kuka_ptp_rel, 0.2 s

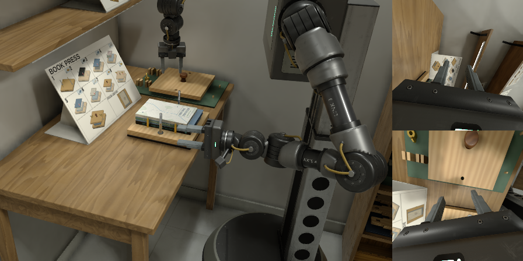R joints 98 33 -126 107 -65 -5 -119, 481 -307 147, 0 -13 -99, -98 -18 3, 62. L joints -35 38 -24 132 31 -4 106, 379 295 198, 99 -16 -5, 5 1 100, 40. Torso joints 824. Base. Camera 294 1355 854, 3 -86 -51, -100 -7 6

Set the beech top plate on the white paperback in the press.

R: PTP_REL {A1 -3.41, A2 4.72, A3 1.72, A4 -1.14, A5 -3.35, A6 -3.30, A7 3.04}
L: PTP_REL {A1 0.05, A2 -0.11, A3 -0.08, A4 -0.47, A5 -0.02, A6 0.39, A7 0.13}
SET_torso({t1 2.5})
